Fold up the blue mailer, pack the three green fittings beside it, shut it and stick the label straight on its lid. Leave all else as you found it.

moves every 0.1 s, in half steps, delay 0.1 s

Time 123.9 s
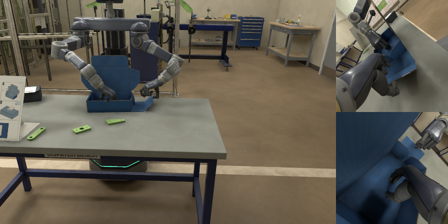C524 R412644613488599505596510527032t515524625i524572625m506569625r490540566l479539559e336571646 L471635620484599497598516510027t516482606i516422607m506456574r490459566l479461560e515597695

Ri502513501m500523505 L440492493e495500484
Ri501511502 L443502492t500502500e492504485
L445508493t500504501
R500532504501500507500i501509501m500521505 L451516494t500505501
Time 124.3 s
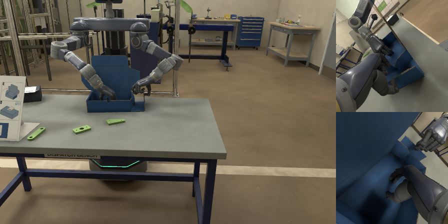C524 R411644612489599505596509527034t515524625i524574626m506571625r490540566l479539559e336571646 L459632619484599498598516509023t516478604i516422607m506456574r490459566l479461560e514596691

R500534504i501508501 L460518495t500505502
L480514496t500506502
Ri501507501 L503508499
Ri500506501m500520505 L533504502t500505501
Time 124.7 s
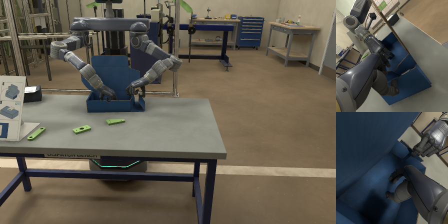C524 R411644612489599505596509526033t515524625i525573626m506570625r490540566l479539559e336571646 L452634618484599498598517509029t516483606i516422607m506456574r490459566l479461560e512598689

L553502503e511492517
Ri500506501 L553508503
Ri500506501 L541514504
Ri500505501 L521510502t500499499
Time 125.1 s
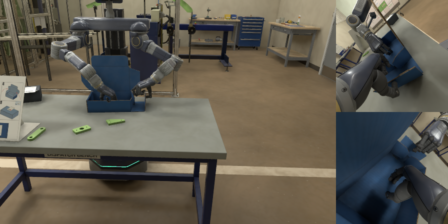C524 R412644613489599505596509526032t515524625i524572626m506569625r490540566l479539559e336571646 L462635619483599498598517509032t516486607i516422607m506456574r490459566l479461560e513597692

Rm501522505 L507504499
Rm501523505 Lt500499499
Ri499505501 Lt500499499
Ri499504500
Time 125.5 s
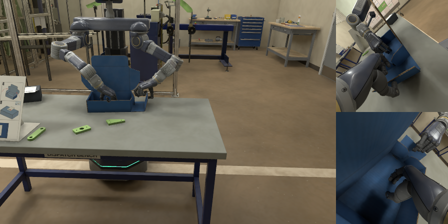C524 R412644613489599505596509526032t515524625i524572626m506569625r490540566l479539559e336571646 L464636620483599498598517509030t516484607i516422607m506456574r490459566l479461560e513598693

hold
Rm501524505 L501502498
Ri499503501 L501504498
Ri499503501
Ri499502501
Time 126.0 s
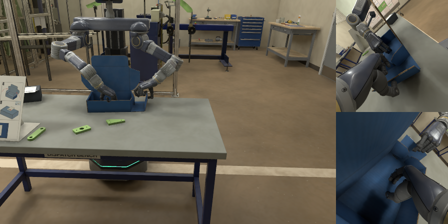C524 R412644613489599505596509526031t515524625i524572625m506568625r490540566l479539559e336571646 L464636620483599498598517509029t516483607i516422607m506456574r490459566l479461560e513598693

Rm501525505
Li500501501
Ri499501501 L499500497502500496500i500505500
Rm501526505 L499500497504500493500i500505500
L497502496505500491500i500505500
L498502495506500489500i501505500
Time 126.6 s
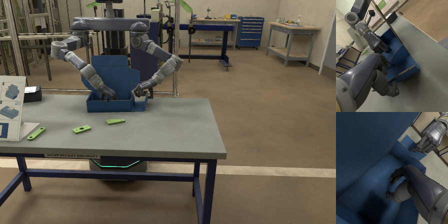C524 R412644613489599505596509526031t515524625i524571626m506569625r490540566l479539559e336571646 L464636619486599499599514509027t516483607i516426607m506456574r490459566l479461560e514597692

Ri499501501 L498502495506502489500i501505500
L498502495506502489500i501505500
Ri499501500 L498502495505500491500i500505500
L496500495505500491500i500505500
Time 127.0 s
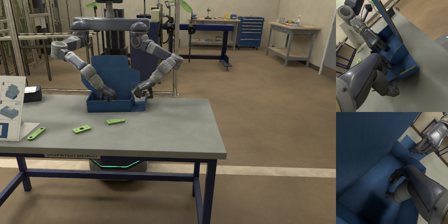C524 R412644613489599505596509526031t515524625i524571626m506569625r490540566l479539559e337571646 L464636619493600504599506509024t516483607i517432608m506456574r490459566l479461560e513594688

Ri499501500 L497500496506500489500i500505500
Rm501526505 L498502495506500489500i501505500
L498502495506500489500i501505500
Ri499500501 L498502495505502491500i501505500
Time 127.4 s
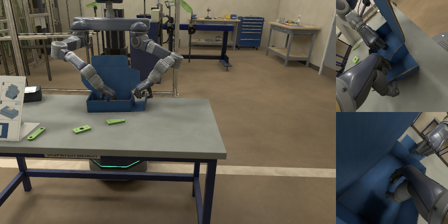C524 R412644613489599505596509526031t515524625i524571625m506569625r490540566l479539559e336571646 L463636618501600507600499509021t516483607i518438608m506456574r490459566l479461560e513591685

L497502496505502491500i500505500
L497502496506500489500i500505500e498482483
Ri499500500 L497500496502500492500i500505500
Li501505500
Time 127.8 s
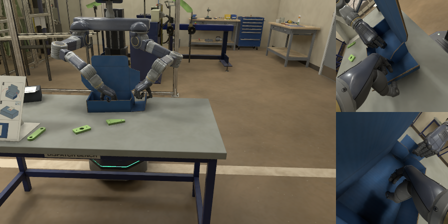C524 R412644613489599505596509526031t515524625i523570626m506569625r490540566l479539559e336571646 L463637618508599511599491508018t516483607i519444608m507456574r490459566l479461560e512588681

Lt500497500i500501499
Lt500494499i500502497m500500497r500500498l500500498
Ri500499500 Lt500491498i501505495r500500497l501500497
Lt500492498m500500497
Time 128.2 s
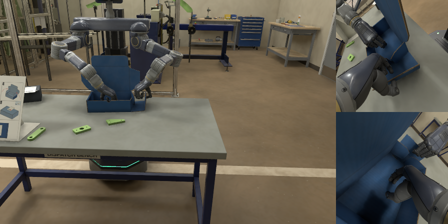C524 R412644613489599505596509526031t515524625i523570625m506569625r490540566l479539559e336571646 L463636617509599511599490508014t516481607i519448607m507456573r490459565l479461559e512587681

L492488498502500492500t501493498i501507498m500500497r500500497l501499497
L483470498503502481500t501493498i501506499m500500497r500500497
L474458498502504479500t501492499i501506499m500500497l500500498
L471458496501502480500t501492499i501505498m500500497r500499497l500500498
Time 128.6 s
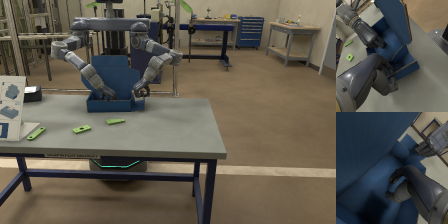C524 R412644613489599505596509526031t515524625i524570625m507569624r490540566l479539559e336571646 L462633617516598512598483507000t517471605i521455603m507456569r490459561l479460555e512584678

L466460496502502483500t501493497i501506496m500500497l500500498e485456465
L462462496502502483500t501493496i502508494m500500497r500499497l500499498
L455468494501502480500i502509492m500500497l500499498
L453478495501502480500i502509493m500499498r500499498
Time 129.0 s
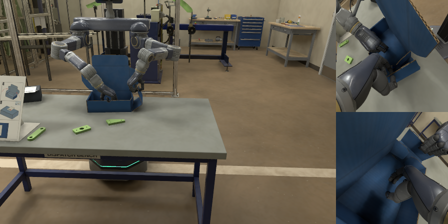C524 R412644613489599505596509526031t515524625i524570625m507569624r490540566l479539559e336571646 L455625617529595513595470505000t517467607i520453607m507456565r490458558l479460553e508575670

Rm500526505 L463486496502502488500
L480490496502500496500m500499499r500499499l500499499
L505496498499498511500
L529502502497498523500
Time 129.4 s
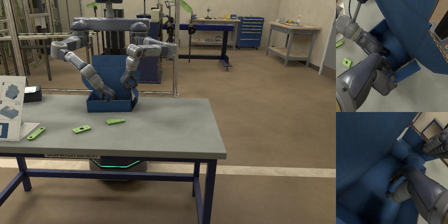C524 R412644613489599505596509526031t515524625i524570625m506569624r490540566l479539559e336571646 L448621616539591514592461504000t518467607i520453607m507455563r490458556l478459551e503571664

Ri500498501 L530504503498498521500
hold
Ri500498500
L498500499500500500500
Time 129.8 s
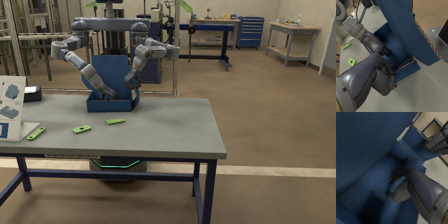C524 R412644613489599505596509526031t515524625i524570626m506570625r490540566l479539559e336571646 L452621616527596512596472506000t518467607i520453607m507455563r490457556l478458551e507575669

Le502494501
Lt500496495i502509492
L500502500t500496498i501506497m500501501
Lt501503507i498491512m499503514
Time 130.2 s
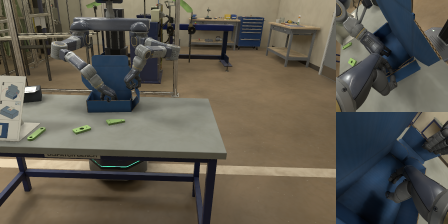C524 R412644613489599505596509526031t515524625i524570625m506570625r490540566l479539559e336571646 L452621616527596512596472506000t518467607i520453607m507455563r490457556l478458551e508574670

Rm500525505 Lt499523517i498468521m498489545r500502502l500501501
Lt498538515i501452517m498458558r500502506l501503503
Lt498534508i504456504m499442543r500502508l501503505
Lt499523500i506473497m501454517l501501505
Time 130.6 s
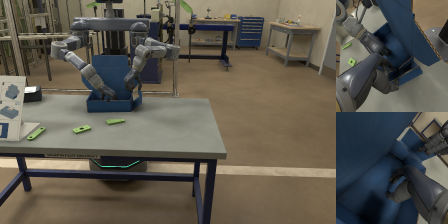C524 R412644613489599505596509526031t515524625i524570625m506570625r490540566l479539559e336571646 L452621616527596512596472506040t517489624i518422628m505446608r490459558l478460552e508574670

Rm500524505 Li504487497m502478502r500500504l500500503
Lt500505499m501488500l500500502
Ri499499500 L501500498r500500502l500500502
Lr500500501
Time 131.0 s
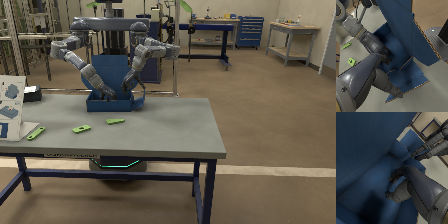C524 R412644613489599505596509526031t515524625i524570625m506570624r490540566l479539559e336571646 L452621616527596512596472506096t516511623i524394624m506398625r490460565l478461557e508574670

Ll501500502
hold
Ri500499500m500523505 L503494499t499488501i500508501m500508500l500500501
L505476498t499484501i500513501m500512500
Rm501523505 L509462500t500486501m500512500
